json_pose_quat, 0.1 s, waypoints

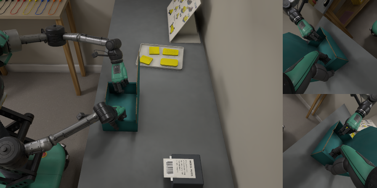R 649 -61 38, 20 -7 -98, 1 100 -7, 10, tips 15 35 125, 23 60 124, 6 60 124, -10 43 55, -22 41 51. L 647 167 39, 22 8 -97, -2 100 7, 13, tips 15 -36 124, 23 -65 125, 6 -64 125, -10 -43 56, -22 -42 51. Base. Camera 786 -731 973, -3 68 -73, 100 3 -1
{"right": {"position": [0.649, -0.061, 0.038], "rotation": [0.103, 0.002, 0.994, -0.035], "gripper": 0.010, "thumb": [0.015, 0.035, 0.125], "index": [0.023, 0.060, 0.124], "middle": [0.006, 0.060, 0.124], "ring": [-0.010, 0.043, 0.055], "little": [-0.022, 0.041, 0.051]}, "left": {"position": [0.647, 0.167, 0.039], "rotation": [0.110, -0.008, 0.993, 0.038], "gripper": 0.013, "thumb": [0.015, -0.036, 0.124], "index": [0.023, -0.065, 0.125], "middle": [0.006, -0.064, 0.125], "ring": [-0.010, -0.043, 0.056], "little": [-0.022, -0.042, 0.051]}, "base": [0.000, 0.000, 0.000]}

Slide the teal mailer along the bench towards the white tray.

{"right": {"position": [0.652, -0.060, 0.034], "rotation": [0.093, -0.002, 0.995, -0.035], "gripper": 0.048, "thumb": [0.015, 0.014, 0.124], "index": [0.024, 0.078, 0.125], "middle": [0.006, 0.078, 0.125], "ring": [-0.010, 0.040, 0.067], "little": [-0.021, 0.040, 0.058]}, "left": {"position": [0.649, 0.167, 0.038], "rotation": [0.106, -0.011, 0.994, 0.038], "gripper": 0.075, "thumb": [0.015, -0.001, 0.124], "index": [0.023, -0.092, 0.126], "middle": [0.006, -0.092, 0.125], "ring": [-0.010, -0.040, 0.066], "little": [-0.021, -0.040, 0.057]}}
